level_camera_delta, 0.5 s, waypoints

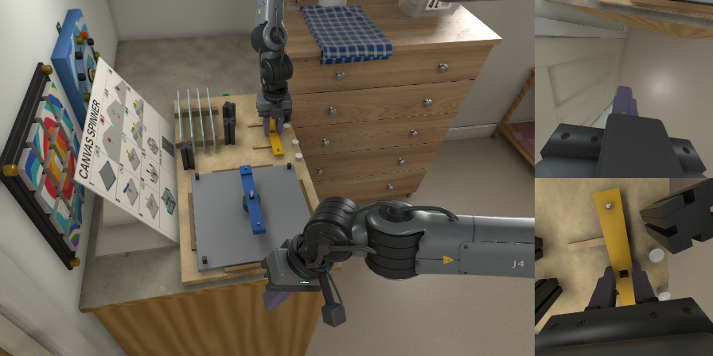R 44 733 852, 0 100 0, 98 0 19, 27. L 31 607 267, -37 93 -7, 91 37 18, 0. Base. Camera 1572, 3 74 67, 100 -4 0

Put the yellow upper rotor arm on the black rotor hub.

R497454486500498500473 L500500500 B500500500
